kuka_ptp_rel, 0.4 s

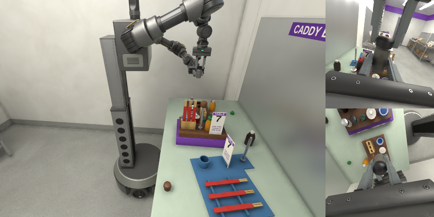R joints 117 12 -107 111 -70 21 108, 461 -84 1221, 0 0 -100, -98 17 0, 33. L joints 62 29 -94 104 3 15 -120, 461 -81 1169, 0 -100 0, -100 0 0, 33. Torso joints 916. Base. Camera 212 -1096 1507, 1 86 -51, 100 -1 0

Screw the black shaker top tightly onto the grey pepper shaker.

R: PTP_REL {A1 -1.57, A2 0.12, A3 2.14, A4 -0.36, A5 -2.54, A6 -0.65, A7 46.18}
R: GRIP(26.5)
L: PTP_REL {A1 -0.02, A2 -0.06, A3 -0.01, A4 -0.16, A5 0.00, A6 0.09, A7 0.01}
L: GRIP(26.8)
